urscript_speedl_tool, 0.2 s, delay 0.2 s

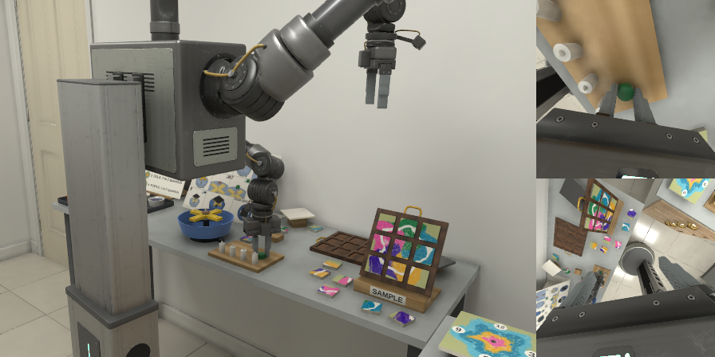R 254 77 1070, 0 100 0, 1 0 -100, 110. L -10 586 1342, 0 100 0, 95 0 33, 27. Base. Camera 1415, 0 24 97, 100 -2 0

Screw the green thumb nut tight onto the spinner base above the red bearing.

speedl(in_tool([0.000, 0.000, 0.000, 0.00, 0.00, 0.00]), a=5) # right
rq_move(0) # right
speedl(in_tool([0.001, -0.004, -0.112, 0.00, 0.00, 0.00]), a=5) # left
rq_move(223) # left
set_base([0.000, 0.000, 0.00])
